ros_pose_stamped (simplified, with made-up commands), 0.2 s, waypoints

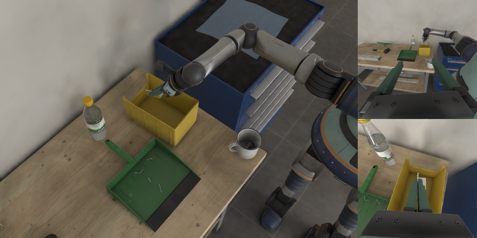R 349 -686 1057, 16 -62 -77, -97 -24 -1, 2. L 324 64 1271, 16 -96 -24, -98 -18 7, 80. Camera 885 -133 2046, -43 -35 -83, -64 77 1
right_pose: {position: {x: 0.3495, y: -0.6859, z: 1.0567}, orientation: {x: 0.738, y: -0.582, z: 0.272, w: 0.207}}
right_gripper: {position: 0.0019}
left_pose: {position: {x: 0.3242, y: 0.0638, z: 1.2714}, orientation: {x: 0.618, y: -0.490, z: 0.455, w: 0.415}}
left_gripper: {position: 0.0800}

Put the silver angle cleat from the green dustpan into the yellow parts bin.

right_pose: {position: {x: 0.3521, y: -0.6970, z: 1.0137}, orientation: {x: 0.741, y: -0.579, z: 0.273, w: 0.206}}
right_gripper: {position: 0.0000}
left_pose: {position: {x: 0.3242, y: 0.0636, z: 1.2714}, orientation: {x: 0.618, y: -0.490, z: 0.454, w: 0.415}}
